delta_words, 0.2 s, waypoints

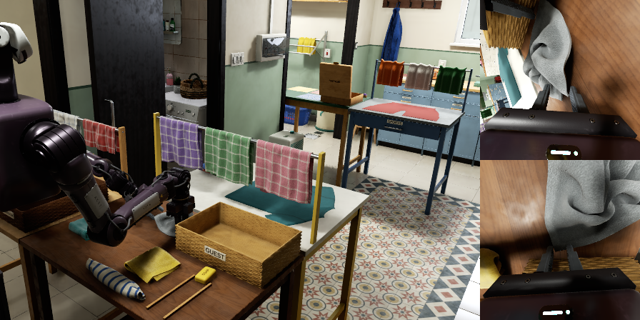R -192 804 1424, 5 100 -3, 54 0 84, 26. L -314 807 1560, 70 70 12, -69 71 -12, 39. Base. Camera 839, 1 34 94, 100 -3 0

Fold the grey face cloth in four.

R down 5 tipaway 0 L right 0 close 6 B500500500
